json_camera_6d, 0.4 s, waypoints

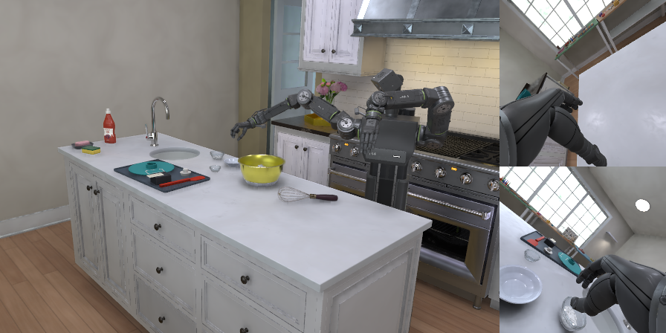R -78 -165 2522, -46 89 0, -74 -39 -55, 23, tips 12 22 104, 20 57 105, 5 57 105, -8 33 56, -18 33 50. L 467 -75 1779, -2 96 29, 41 -26 87, 81, tips 13 10 103, 18 -89 104, 3 -90 105, -11 -90 102, -24 -88 86. Base. Camera 711, 2 -96 -29
{"right": {"position": [-0.078, -0.165, 2.522], "rotation": [0.485, 0.256, -0.836, -0.741, -0.387, -0.549], "gripper": 0.023, "thumb": [0.012, 0.022, 0.104], "index": [0.020, 0.057, 0.105], "middle": [0.005, 0.057, 0.105], "ring": [-0.008, 0.033, 0.056], "little": [-0.018, 0.033, 0.050]}, "left": {"position": [0.467, -0.075, 1.779], "rotation": [-0.912, -0.134, 0.387, 0.409, -0.260, 0.875], "gripper": 0.081, "thumb": [0.013, 0.010, 0.103], "index": [0.018, -0.089, 0.104], "middle": [0.003, -0.090, 0.105], "ring": [-0.011, -0.090, 0.102], "little": [-0.024, -0.088, 0.086]}, "base": [0.000, 0.000, 0.000]}

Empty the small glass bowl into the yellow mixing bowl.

{"right": {"position": [-0.106, -0.150, 2.568], "rotation": [0.237, 0.288, -0.928, -0.846, -0.407, -0.343], "gripper": 0.023, "thumb": [0.012, 0.023, 0.104], "index": [0.019, 0.057, 0.105], "middle": [0.005, 0.058, 0.105], "ring": [-0.008, 0.033, 0.056], "little": [-0.018, 0.033, 0.050]}, "left": {"position": [0.467, -0.075, 1.779], "rotation": [-0.912, -0.134, 0.387, 0.409, -0.260, 0.875], "gripper": 0.081, "thumb": [0.013, 0.010, 0.103], "index": [0.018, -0.089, 0.104], "middle": [0.003, -0.090, 0.105], "ring": [-0.011, -0.090, 0.102], "little": [-0.024, -0.088, 0.086]}, "base": [0.000, 0.000, 0.000]}
